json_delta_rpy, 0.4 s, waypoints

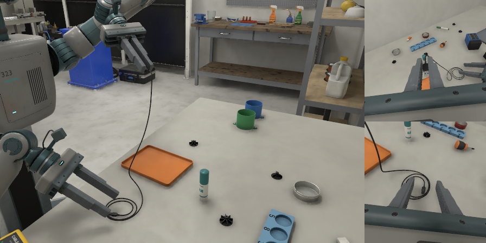R 601 -196 44, 76 23 -60, 30 -96 0, 55. L 580 54 335, 76 -40 -52, -47 -88 0, 14. Base. Camera 999 -632 544, -36 82 -44, 91 40 0

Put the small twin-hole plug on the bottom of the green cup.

{"right": {"position": {"x": 1.8, "y": 0.8, "z": -4.0}, "rotation": {"roll": 0.0, "pitch": 0.1, "yaw": -1.0}, "grip": 0.14}, "left": {"position": {"x": -0.1, "y": 0.4, "z": -0.8}, "grip": 0.00}}
